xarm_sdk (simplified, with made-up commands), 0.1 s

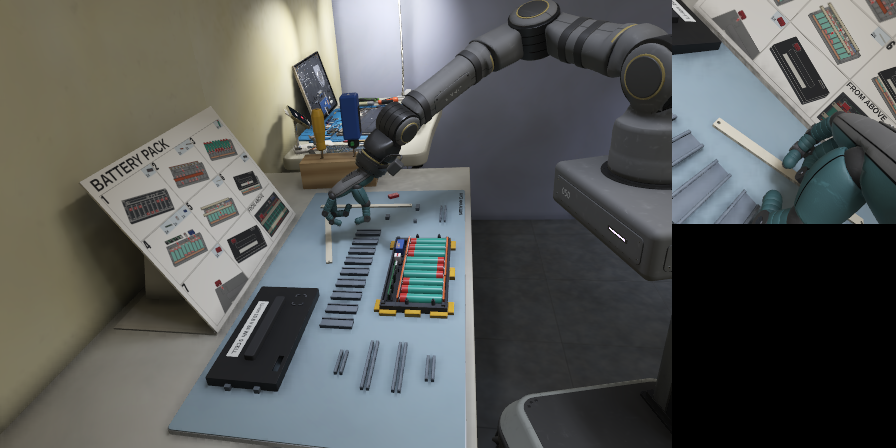R 558 -135 44, 4 15 -99, 99 -13 2, 14, tips 14 20 90, 14 57 91, 5 36 63. Base. Camera 581 723 481, 0 -89 -45, -99 6 -12
arm.set_servo_cartesian([557.5, -135.0, 44.4, 178.9, -8.5, 82.6])
arm.set_gripper_position(150)
arm.move_thumb(14.3, 19.9, 90.3)
arm.move_index(14.3, 57.0, 91.5)
arm.move_middle(5.0, 36.5, 62.5)
base.move(0.0, 0.0, 0.0)

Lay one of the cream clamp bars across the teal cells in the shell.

arm.set_servo_cartesian([587.1, -149.4, 41.2, 178.3, -9.9, 86.2])
arm.set_gripper_position(145)
arm.move_thumb(13.8, 19.7, 90.3)
arm.move_index(14.3, 56.0, 91.5)
arm.move_middle(6.0, 36.5, 62.5)
base.move(-0.1, 0.0, 0.0)
